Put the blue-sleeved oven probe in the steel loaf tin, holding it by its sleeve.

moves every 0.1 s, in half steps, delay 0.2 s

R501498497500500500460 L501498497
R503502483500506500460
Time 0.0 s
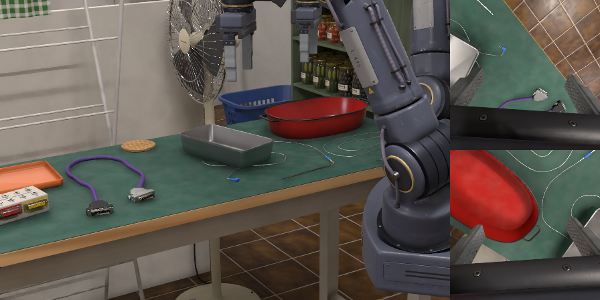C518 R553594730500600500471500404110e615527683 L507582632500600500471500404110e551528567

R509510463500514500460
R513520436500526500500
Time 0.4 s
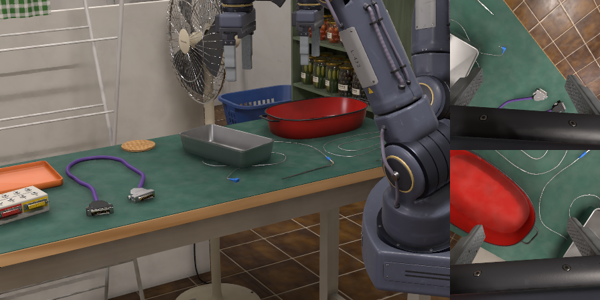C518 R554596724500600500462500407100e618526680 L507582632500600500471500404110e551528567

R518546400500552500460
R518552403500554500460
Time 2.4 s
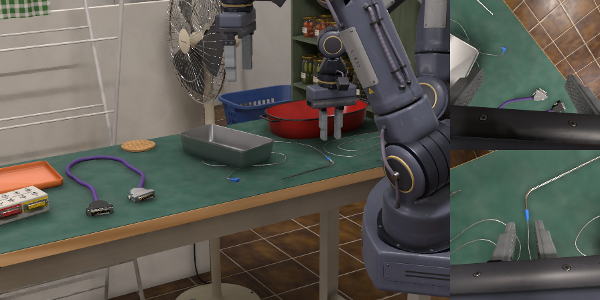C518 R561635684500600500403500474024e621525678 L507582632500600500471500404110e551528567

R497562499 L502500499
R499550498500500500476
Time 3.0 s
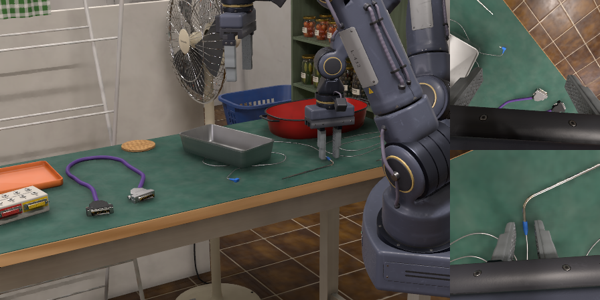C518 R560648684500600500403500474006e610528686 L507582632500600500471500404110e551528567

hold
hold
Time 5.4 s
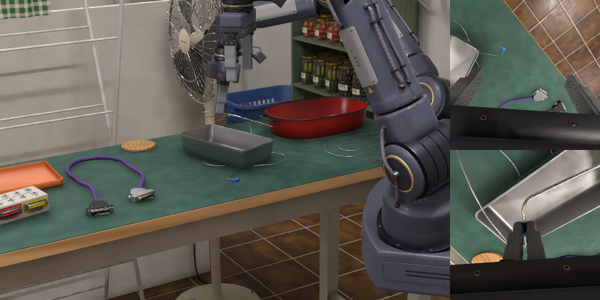C518 R489624710482597482538490408005e575556708 L507583632500600500471500404110e551528567

R491500501
hold
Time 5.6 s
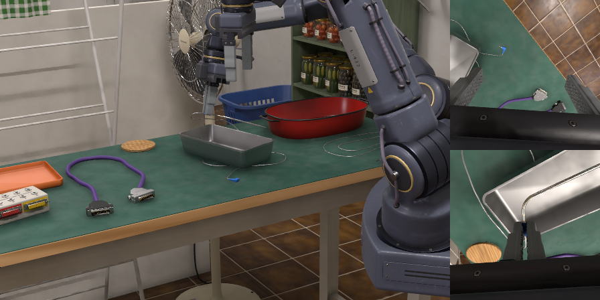C518 R485625712482597481543491410005e572558708 L507583632500600500471500404110e551528567

hold
R503516498
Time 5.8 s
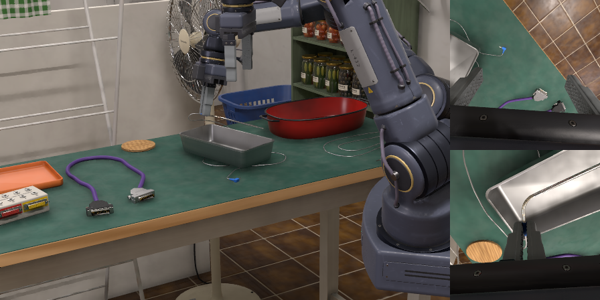C518 R484625712481597482543491410005e572559708 L507582632500600500471500404110e551528567

R504534495
R504554495
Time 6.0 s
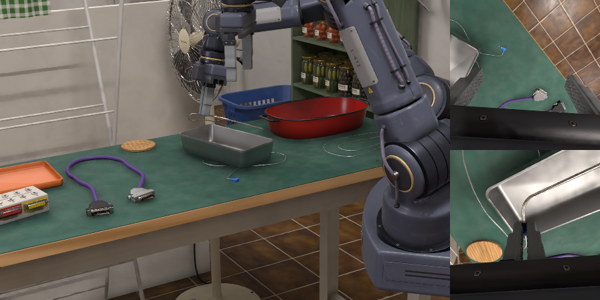C518 R484625712481597482543491410005e572559708 L507582632500600500471500404110e551528567

R502558496500502500500
R502560496e494528513
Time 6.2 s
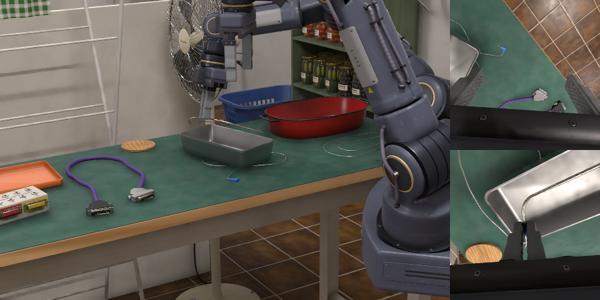C518 R484630712481597482543491410005e571560709 L507582632500600500471500404110e551528567

R502548496
R503534498
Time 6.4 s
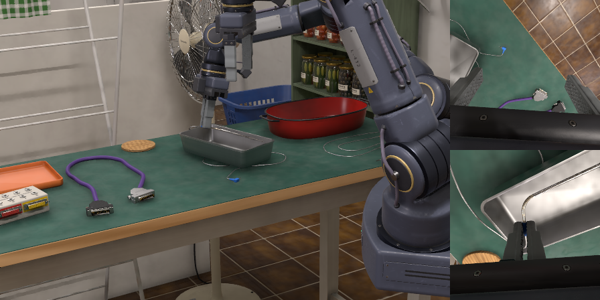C518 R485637712482597482542491410005e571563710 L507582632500600500471500404110e551528567

R502522499
R501510497
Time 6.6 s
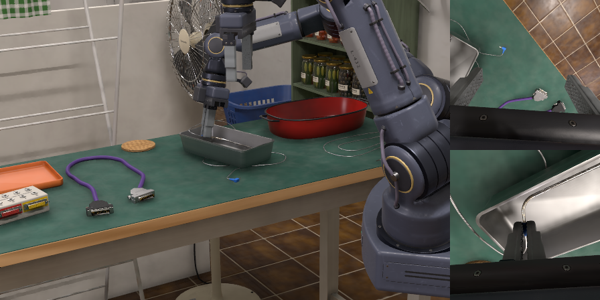C518 R485642712481597482542491410005e570564711 L507582632500600500471500404110e551528567

hold
hold
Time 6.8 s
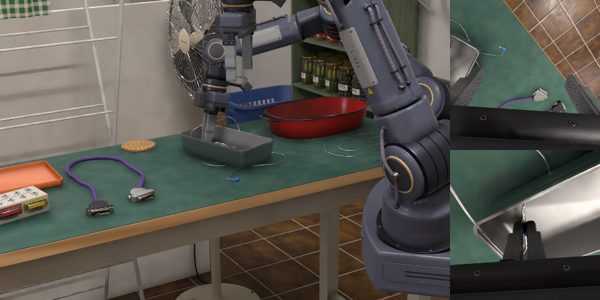C518 R485644712481597482542491410005e570565711 L507582632500600500471500404110e551528567

hold
hold
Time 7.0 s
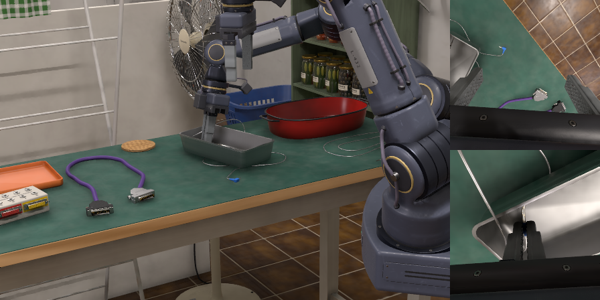C518 R485644712482597482542491410005e570565711 L507582632500600500471500404110e551528567

hold
hold
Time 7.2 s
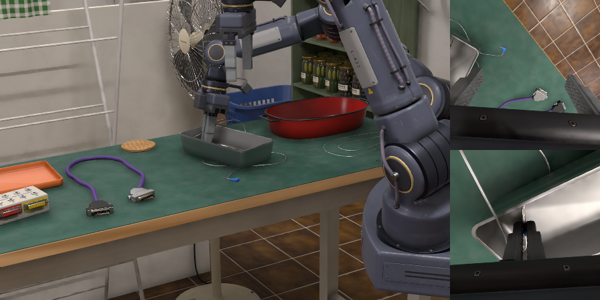C518 R485644712482597482542491410005e570565711 L507582632500600500471500404110e551528567

hold
R502498496500500500511
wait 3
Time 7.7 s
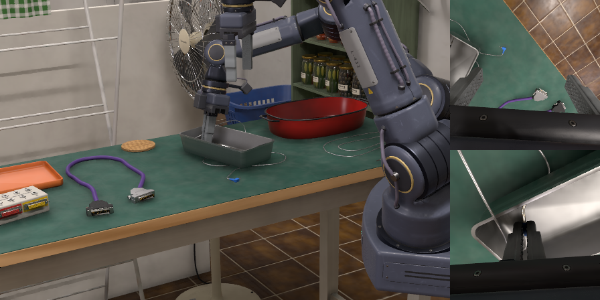C518 R485644711482597482542491410013e570565711 L507582632500600500471500404110e551528567

R503484501
R508462505
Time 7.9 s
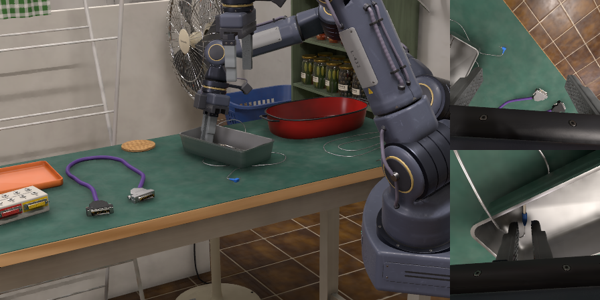C518 R485644711482597482542491410016e570565711 L507582632500600500471500404110e551528567

R516436506
R523418506
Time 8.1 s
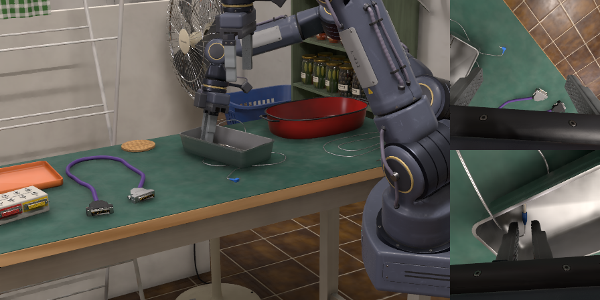C518 R485641712482597482542491410016e571564711 L507583632500600500471500404110e551528567

R528408503500500500540
R531406496500500500540
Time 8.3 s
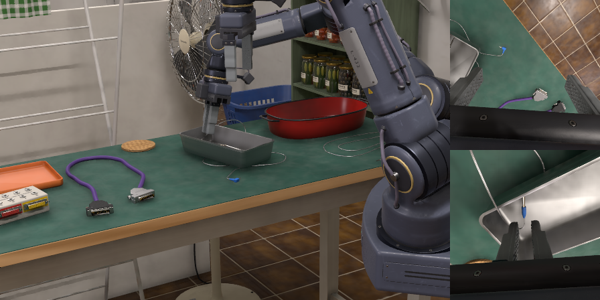C518 R487633713481597482542491410016e574560710 L507582632500600500471500404110e551528567

R531416492500500500540
R527432490500500500540
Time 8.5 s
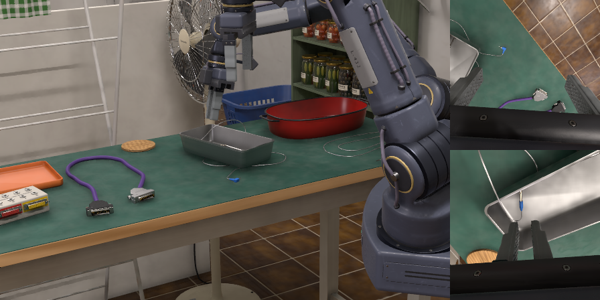C518 R490624713481597482542491410016e578555708 L507582632500600500471500404110e551528567

R520458490500500500540
R510480493500500500533
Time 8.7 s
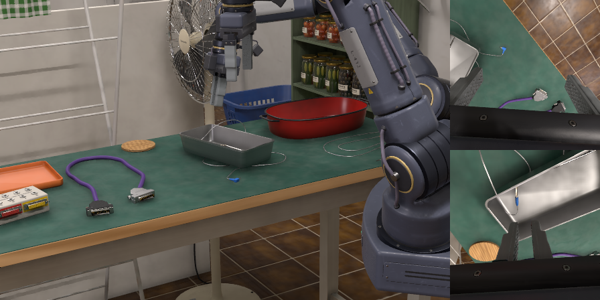C518 R493616712481596482542491410027e581551707 L507582632500600500471500404110e551528567

hold
hold
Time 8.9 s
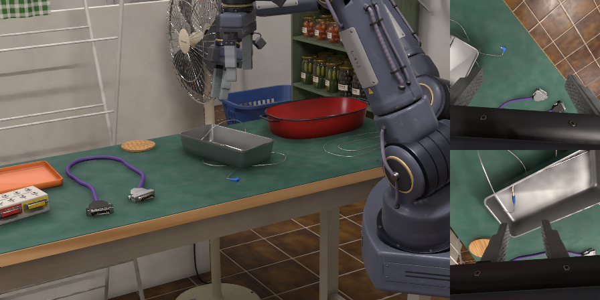C518 R494614711481597482542491410056e582550706 L507582632500600500471500404110e551528567

hold
hold
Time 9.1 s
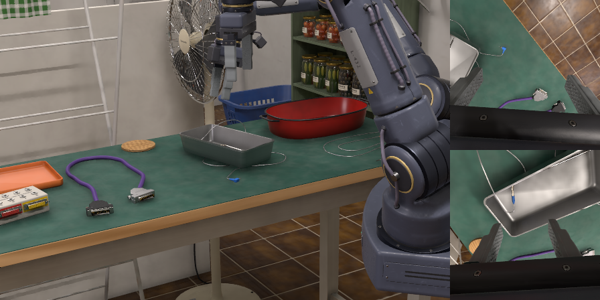C518 R494614712481596482542491410060e582550706 L507582632500600500471500404110e551528567

hold
hold
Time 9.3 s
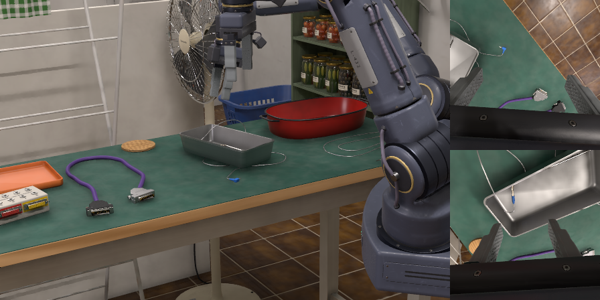C518 R494614712481596482542491410060e582550706 L507582632500600500471500404110e551528567

hold
hold
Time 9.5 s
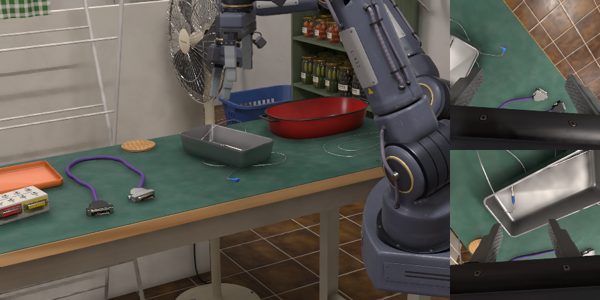C518 R494614712481596482542491410060e582550706 L507582632500600500471500404110e551528567

hold
hold
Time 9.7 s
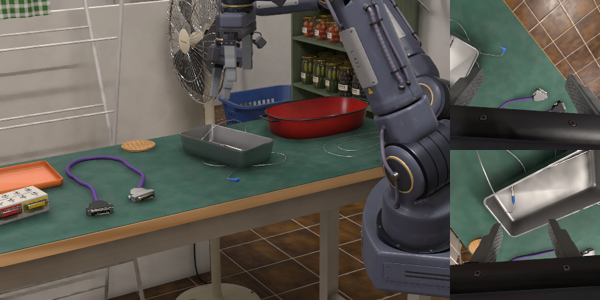C518 R494614712481596482542491410060e582550706 L507582632500600500471500404110e551528567

hold
hold
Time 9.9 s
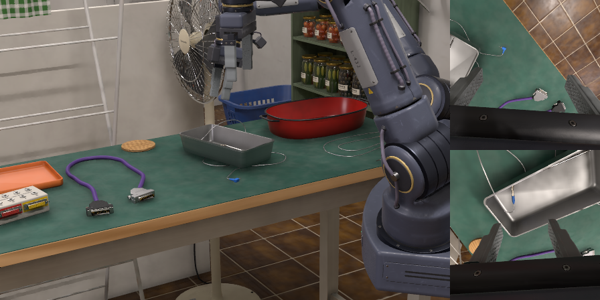C518 R494614712481596482542491410060e582550706 L507582632500600500471500404110e551528567

done
